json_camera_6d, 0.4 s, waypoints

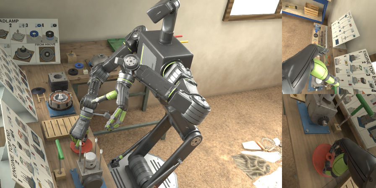R -293 252 1599, -13 80 59, -38 51 -77, 15, tips 18 26 107, 18 67 108, 6 45 63, -10 42 56, -22 42 51. L -146 74 1190, -81 58 5, -50 -75 43, 96, tips 15 12 123, 21 -106 124, 4 -106 125, -13 -107 122, -28 -104 102. Base. Camera 1186, 14 -81 -57
{"right": {"position": [-0.293, 0.252, 1.599], "rotation": [0.916, 0.325, -0.233, -0.377, 0.509, -0.774], "gripper": 0.015, "thumb": [0.018, 0.026, 0.107], "index": [0.018, 0.067, 0.108], "middle": [0.006, 0.045, 0.063], "ring": [-0.010, 0.042, 0.056], "little": [-0.022, 0.042, 0.051]}, "left": {"position": [-0.146, 0.074, 1.190], "rotation": [-0.288, -0.327, -0.900, -0.503, -0.748, 0.433], "gripper": 0.096, "thumb": [0.015, 0.012, 0.123], "index": [0.021, -0.106, 0.124], "middle": [0.004, -0.106, 0.125], "ring": [-0.013, -0.107, 0.122], "little": [-0.028, -0.104, 0.102]}, "base": [0.000, 0.000, 0.000]}

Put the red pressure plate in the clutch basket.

{"right": {"position": [-0.329, 0.182, 1.639], "rotation": [0.918, 0.319, -0.237, -0.377, 0.510, -0.773], "gripper": 0.000, "thumb": [0.018, 0.034, 0.103], "index": [0.020, 0.057, 0.104], "middle": [0.006, 0.045, 0.063], "ring": [-0.010, 0.042, 0.056], "little": [-0.022, 0.042, 0.050]}, "left": {"position": [-0.146, 0.073, 1.191], "rotation": [-0.288, -0.328, -0.900, -0.504, -0.747, 0.434], "gripper": 0.096, "thumb": [0.015, 0.012, 0.123], "index": [0.021, -0.106, 0.124], "middle": [0.004, -0.106, 0.125], "ring": [-0.013, -0.107, 0.122], "little": [-0.028, -0.104, 0.102]}, "base": [0.000, 0.000, 0.000]}
